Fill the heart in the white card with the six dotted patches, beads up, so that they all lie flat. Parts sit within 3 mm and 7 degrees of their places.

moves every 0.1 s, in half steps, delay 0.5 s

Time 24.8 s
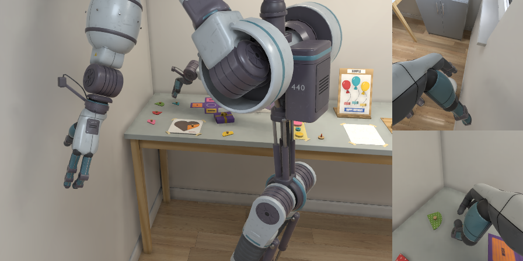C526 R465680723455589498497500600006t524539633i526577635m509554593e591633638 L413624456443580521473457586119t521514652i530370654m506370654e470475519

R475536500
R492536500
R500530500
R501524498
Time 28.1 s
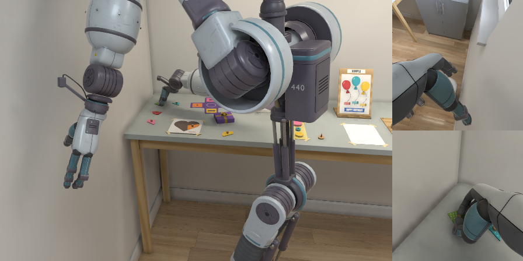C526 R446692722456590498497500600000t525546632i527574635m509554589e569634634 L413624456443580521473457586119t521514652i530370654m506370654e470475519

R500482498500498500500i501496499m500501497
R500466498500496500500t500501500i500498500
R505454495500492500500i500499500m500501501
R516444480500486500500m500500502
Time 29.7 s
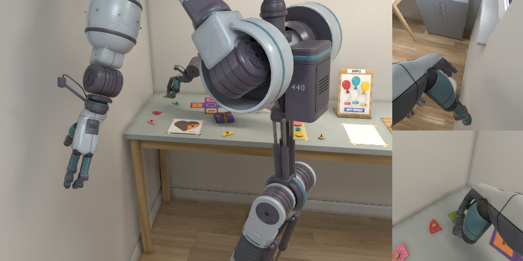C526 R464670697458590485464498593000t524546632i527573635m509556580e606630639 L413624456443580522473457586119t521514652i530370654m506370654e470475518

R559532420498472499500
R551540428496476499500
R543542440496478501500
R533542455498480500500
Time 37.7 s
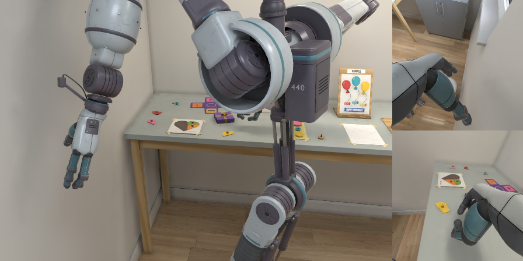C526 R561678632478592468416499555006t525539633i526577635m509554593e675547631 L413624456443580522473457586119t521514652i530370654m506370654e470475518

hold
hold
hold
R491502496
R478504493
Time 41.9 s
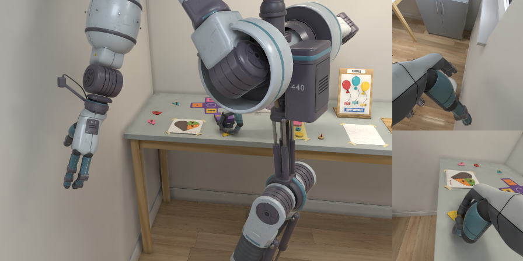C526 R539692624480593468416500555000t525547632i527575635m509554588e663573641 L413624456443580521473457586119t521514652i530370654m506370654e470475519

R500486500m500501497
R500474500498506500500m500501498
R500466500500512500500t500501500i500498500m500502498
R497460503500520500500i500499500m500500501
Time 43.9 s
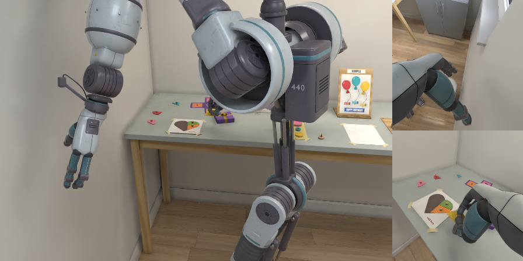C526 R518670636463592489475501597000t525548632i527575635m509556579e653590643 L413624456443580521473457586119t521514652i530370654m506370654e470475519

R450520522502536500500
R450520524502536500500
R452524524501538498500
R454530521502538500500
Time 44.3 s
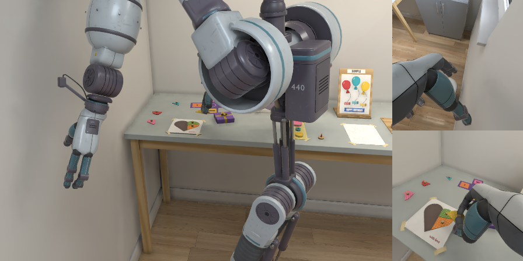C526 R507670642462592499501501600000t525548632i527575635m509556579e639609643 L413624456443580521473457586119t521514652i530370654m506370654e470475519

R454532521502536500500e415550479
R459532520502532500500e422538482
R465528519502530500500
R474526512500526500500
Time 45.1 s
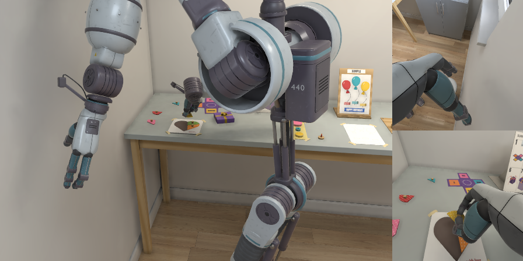C526 R488679653467593519551501586000t525548632i527575635m509556579e604635636 L413624456443580521473457586119t521514652i530370654m506370654e470475519

Rm500499503
R500500500m500499504
Ri500498499
hold
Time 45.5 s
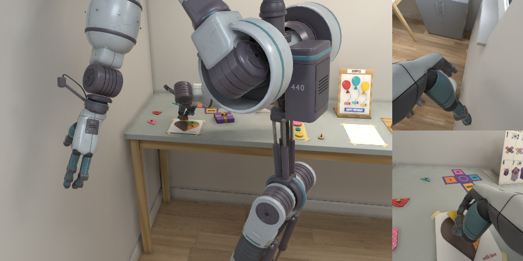C526 R484684655471593524564501577000t525548632i527575635m509556579e596640632 L413624456443580521473457586119t521514652i530370654m506370654e470475519

hold
R496510499494502508500
R493518497487502513500
R495520497489502515500t501502499m500500501
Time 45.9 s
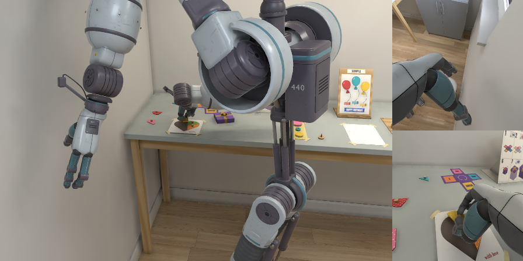C526 R484686655471593524565500576000t525547633i527575635m509555581e595641631 L413624456443580521473457586119t521514652i530370654m506370654e470475519

R500514500493502512500
R502512500e513498501
R500508500e507496503
R500506500500498500500
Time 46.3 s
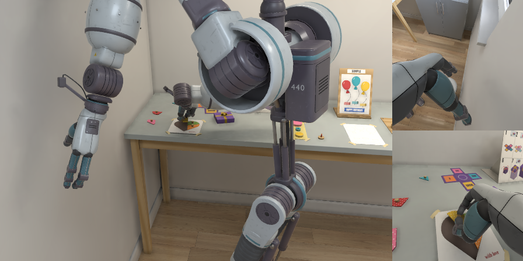C526 R483686654469592523565503576000t525547633i527575635m509555583e595642631 L413624456443580522473457586119t521514652i530370654m506370654e470475519

R500504500
hold
R502502501
hold
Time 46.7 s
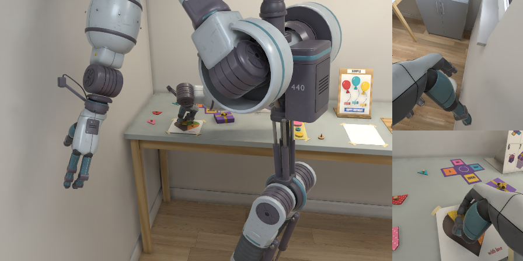C526 R483690654462591518566513574000t525547633i527575635m509555583e599643630 L413624456443580522473457586119t521514652i530370654m506370654e470475519

R504500501
R502502501503500495500
R500504500506500490500
R496504499507500488500
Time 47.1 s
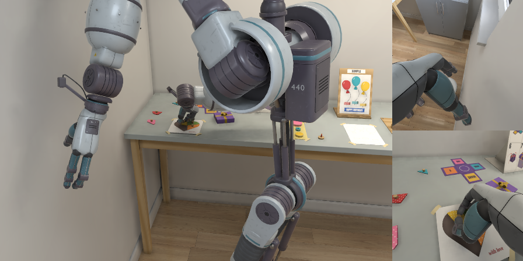C526 R483691654462591517565513575000t525547633i527575635m509555583e599643630 L413624456443580521473457586119t521514652i530370654m506370654e470475519

R496504499507500488500
R498504500
R500504500501500498500t500503499i500498499m500500499
hold
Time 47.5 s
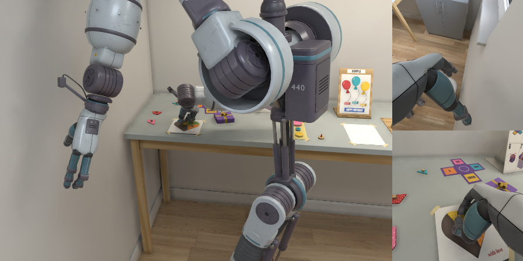C526 R483691654463591518565512575000t525547633i527575635m509555583e599643630 L413624456443580521473457586119t521514652i530370654m506370654e470475519

Rm500500498
Rt500504499i500497499m500500498
Rt500504498m500501497
Rt501505498i501496499
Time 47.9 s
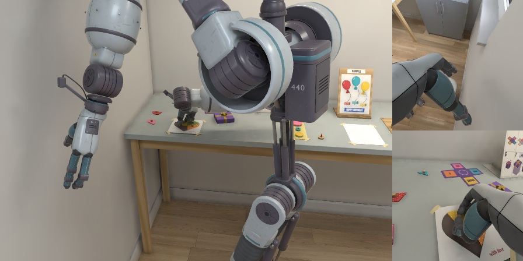C526 R483691654470593522566503575000t525547633i527575635m509555583e595643629 L413624456443580521473457586119t521514652i530370654m506370654e470475519

R500500500
Rt500503499i500497499
R498498500t500501499i500499499
Rt500499500i500500499m500500501
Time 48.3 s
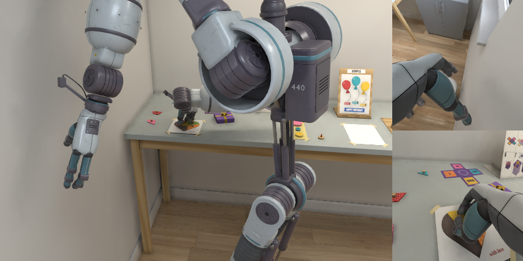C526 R483691654470593523566503575000t525547633i527575635m509555581e595643629 L413624456443580521473457586119t521514652i530370654m506370654e470475519

Ri500501500
Rt500499500i500501500
Rt500499500i500501500
Rt500497500i500503500
Rt500497500
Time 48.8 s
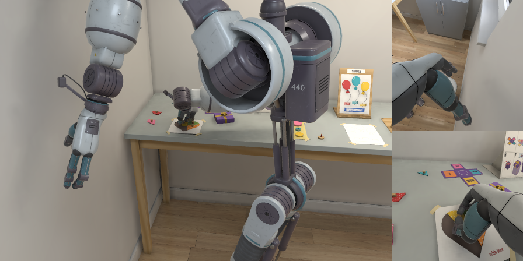C526 R483691654470593523566503575000t525547633i527575635m509556580e595643629 L413624456443580521473457586119t521514652i530370654m506370654e470475519

Rt500496500m500499502
Rt500496500i499500500m500499506
Ri500499500m500499509
Rt500497500m500499509
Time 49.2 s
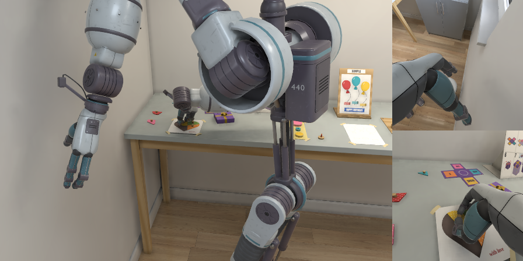C526 R483691654470593522566503575000t525546633i527576635m509556580e595643629 L413624456443580522473457586119t521514652i530370654m506370654e470475519

hold
R500496500m500500503
R500490500m500500502
R500482500
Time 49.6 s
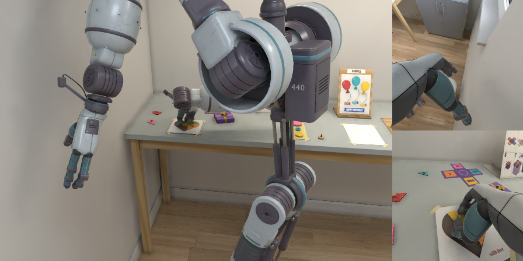C526 R483691654470593522566503575004t525542633i526579635m509555583e595643629 L413624456443580521473457586119t521514652i530370654m506370654e470475519

R500474500
R501466506500494500500e506482517
R501458514502486500500e517472527
R505450538502480500500e533460533
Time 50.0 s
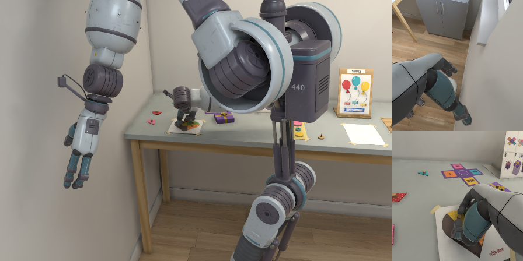C526 R483691654470593522566503575006t525539633i527578635m509554591e595643630 L413624456443580521473457586119t521514652i530370654m506370654e470475519

R510448559500474502500e546450538
R512448586501470504500e560438543
R515458599502468501500e565436540
R516468609503466503500e566434536
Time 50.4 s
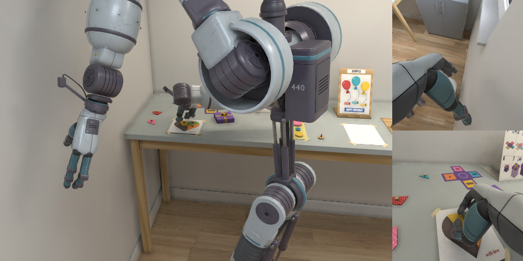C526 R483686654470593522565503576006t525539633i527578635m509554593e595641631 L413624456443580522473457586119t521514652i530370654m506370654e470475519

R517480613501466504500e566438527
R517492613501466504500e558446521
R515496616501466506500e549450517
R515510616501466506500e540458513
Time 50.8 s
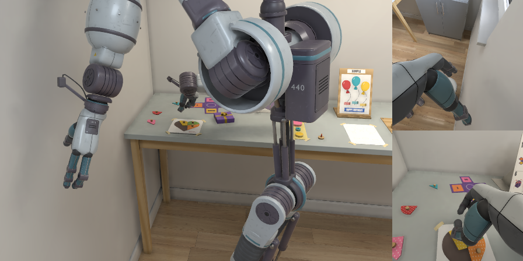C526 R484675666466592518550502587006t525539633i527578635m509554593e604631639 L413624456443580522473457586119t521514652i530370654m506370654e470475518

R517516613503466505500e529466510
R516526603503468503500e518478508
R513530589501472504500e506486507
R511532571501478504500e497494505
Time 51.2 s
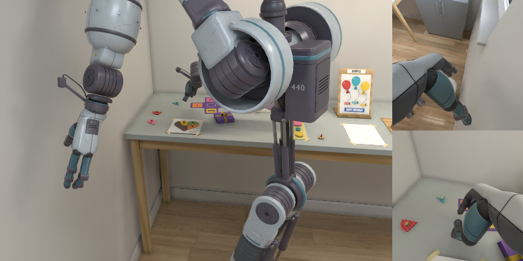C526 R487670689461592510527501596006t525539633i527578635m509554593e616618645 L413624456443580522473457586119t521514652i530370654m506370654e470475518

R508522558501484504500
R507520539501488504500
R504514526
R501504512502498501500
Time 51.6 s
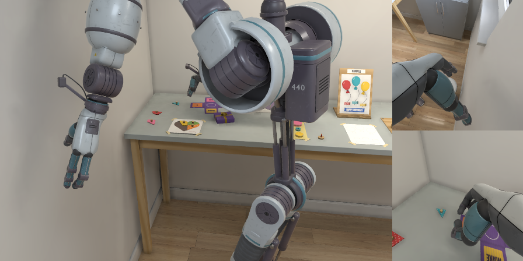C526 R490673712458591501503501600006t525539633i527578635m509554593e622611648 L413624456443580522473457586119t521514652i530370654m506370654e470475518

hold
R500502500
hold
hold
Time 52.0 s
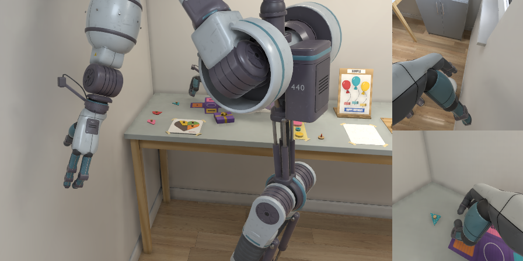C526 R491679724457590495489501599006t525539633i527578635m509554593e620610649 L413624456443580521473457586119t521514652i530370654m506370654e470475519

hold
R491500498
R479502497
R464502496
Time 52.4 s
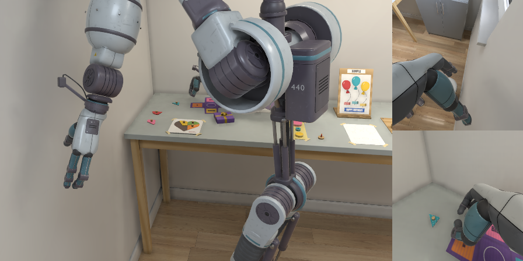C526 R491679725456590495488500599006t525539633i527578635m509554593e620610649 L413624456443580521473457586119t521514652i530370654m506370654e470475519

R453504495
R436508491
R426514491
R434522491500500500500
R455532492e453516495
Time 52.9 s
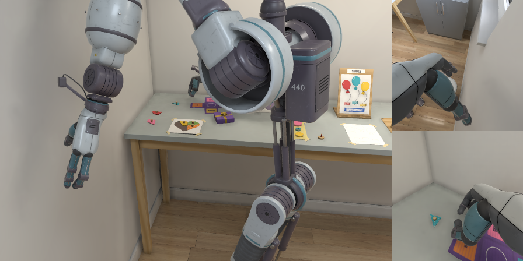C526 R489679725456590495488500599006t525539633i527578635m509554593e618611649 L413624456443580521473457586119t521514652i530370654m506370654e470475519

R477536497500500500500
R492534500
R500532500
R501524498
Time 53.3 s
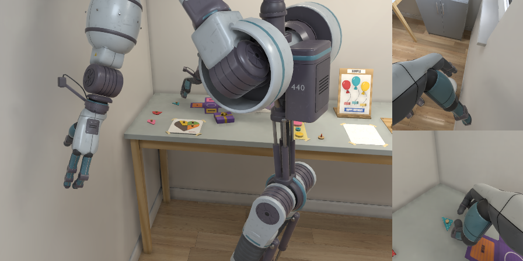C526 R477681723456590495488500599006t525539633i527578635m509554593e607616648 L413624456443580521473457586119t521514652i530370654m506370654e470475519

R500514500
R500510500
hold
Rt499500501
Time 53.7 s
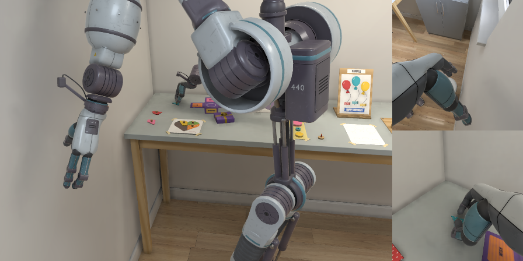C526 R470688723456590494488501599006t525539633i527578635m509554593e599619647 L413624456443580521473457586119t521514652i530370654m506370654e470475519

hold
hold
hold
R500502502t499499501
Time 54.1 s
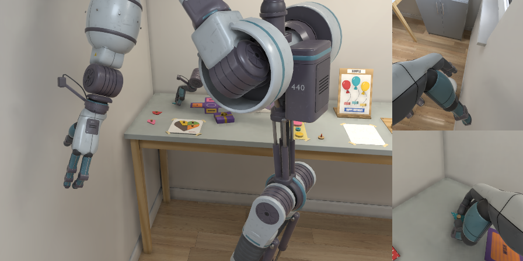C526 R470692722456590494488500599006t525539632i527578635m509554593e599621646 L413624456443580521473457586119t521514652i530370654m506370654e470475519

R500500502t499500501i500499500
Rt499504501i500496501
hold
Ri500495500
Rt500503500i500500499
Rt500503500
hold
Rt499498500i500498500
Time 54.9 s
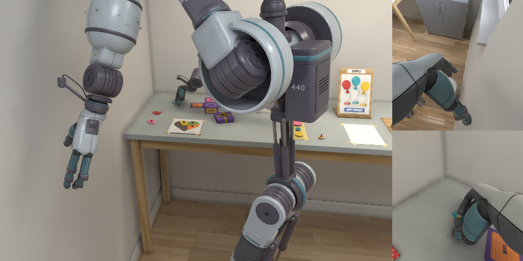C526 R470692722456590494488501599005t525540633i527577635m509554593e599621646 L413624456443580521473457586119t521514652i530370654m506370654e470475519

Rt500500499i501496499m500500498
Rt500502498i501494498m500499496
Rt500504498
Rt500503499i500497499m500500496
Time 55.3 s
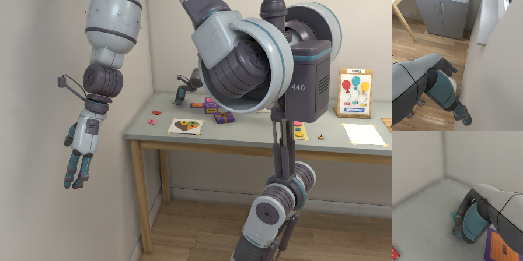C526 R470691722456590494488501599000t525545633i527575635m509554593e599621646 L413624456443580521473457586119t521514652i530370654m506370654e470475519

Rt500501500i500499500m500500496
Rm500500496
Rm500500497
Ri500498499m500501498
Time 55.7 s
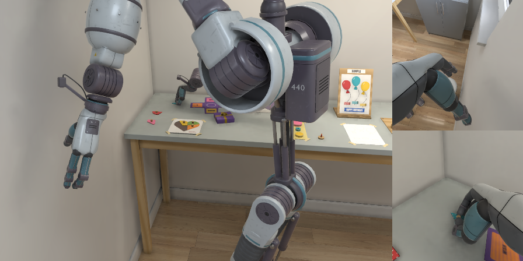C526 R470692722456590494488500599000t525545632i527573635m509554591e599621646 L413624456443580521473457586119t521514652i530370654m506370654e470475519

hold
R500502500
hold
hold
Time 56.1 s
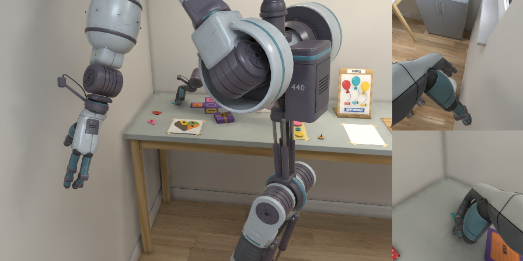C526 R470692722456590494488500599000t524545633i527573635m509554586e599621646 L413624456443580522473457586119t521514652i530370654m506370654e470475519

R500496498
R498488499
R498474499500506500500
R499460496500512500500
R500452490500518500500
R499448480500524500500t500502499
R498448464500532500500t501503499i501497499m500500499e498500500
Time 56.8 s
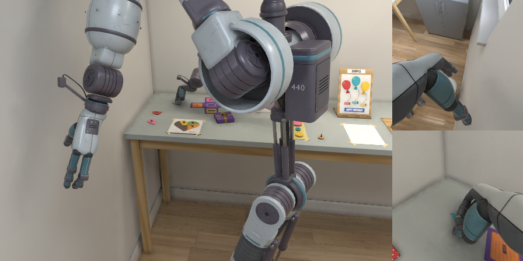C526 R470691722456590494488500599000t524545633i527572635m509554584e599621646 L413624456443580521473457586119t521514652i530370654m506370654e470475519

R494450450500536500500m500501498e494502499
R493456438500536498500t501504499i501496499m500501497
R494466432500536498500i500496498m500501497
R495480427500538498500t500505498i500495498m500500497
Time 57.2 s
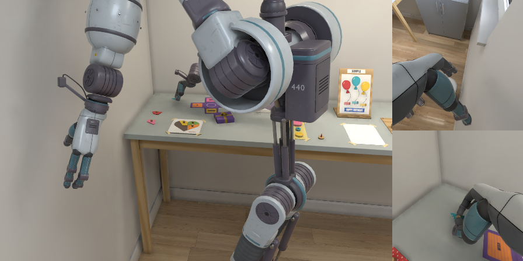C526 R470682721456590499498501600000t524545633i527572635m509554584e600620647 L413624456443580521473457586119t521514652i530370654m506370654e470475519

R494494423500538498500t501504498m500500498
R494512423500536498500t501505498
R493528426500536498500e450538473
R493544434500538498500e446540470
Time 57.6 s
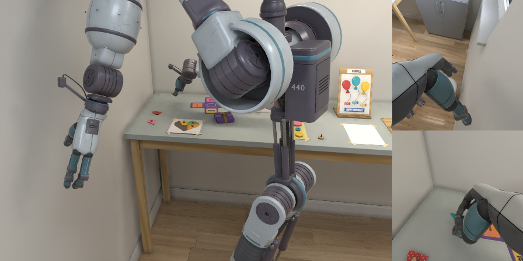C526 R470672711456589510524501597000t525545633i527572635m509555582e599621646 L413624456443580521473457586119t521514652i530370654m506370654e470475519

R493552444500536498500e442542464
R495556452500534498500e446540462
R495552460500530498500e450534464
R495546470500526498500e458528469
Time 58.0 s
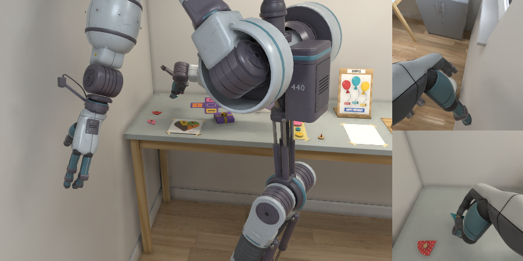C526 R469672696461589521549501587000t525545633i527572635m509556579e593627642 L413624456443580521473457586119t521514652i530370654m506370654e470475519

R497540480500520498500t501504498e467522475
R498526492500514500500t500502499i500497499e477512483
R499520496500508500500i500498499m500500502
Rm500500503
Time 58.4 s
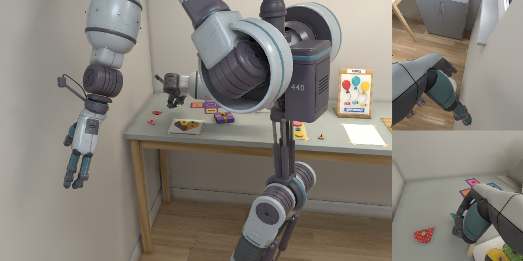C526 R468682685467589530569501572000t525545633i527572635m509556579e582636635 L413624456443580521473457586119t521514652i530370654m506370654e470475519

Rm500499503
R500500500m500499502
hold
hold
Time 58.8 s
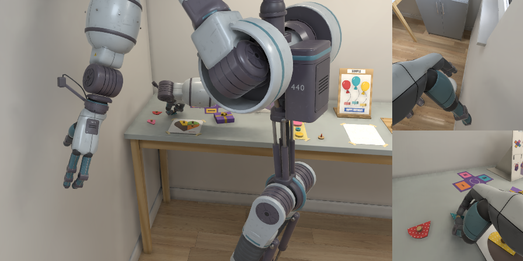C526 R468689682472590534578501562000t525545633i527572635m509556579e575640630 L413624456443580522473457586119t521514652i530370654m506370654e470475519

R500502500
R500504500
R500504500
R500504500
R500504500
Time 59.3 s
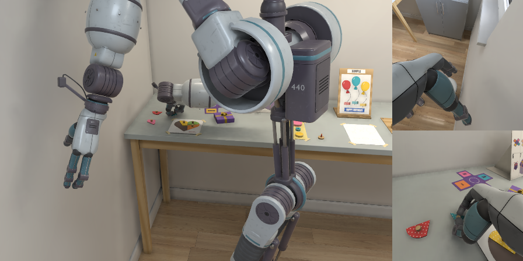C526 R468690681472590534579501562000t524545633i527572635m509554583e575641629 L413624456443580521473457586119t521514652i530370654m506370654e470475519

R500504500
R500504500
R500504500
R500504500
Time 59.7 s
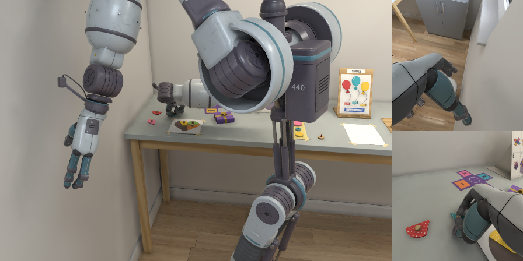C526 R468691681472590534579501562000t524545633i527572635m509554583e575641629 L413624456443580521473457586119t521514652i530370654m506370654e470475519

R500498500
hold
hold
hold
